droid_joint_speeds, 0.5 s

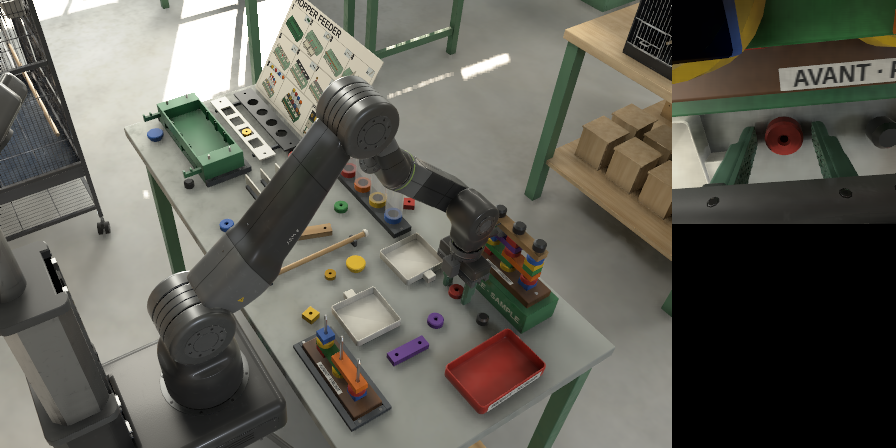R joints -1 54 78 0 49 0, 617 -57 15, 0 0 -100, 2 -100 0, 50. Torso joints 464. Base. Camera -89 -707 1143, 37 60 -71, 86 -51 1

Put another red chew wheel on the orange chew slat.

[0.00, 0.00, 0.00, 0.00, 0.01, 0.00, 1.00, 0.000, 0.000, 0.000, 0.000]
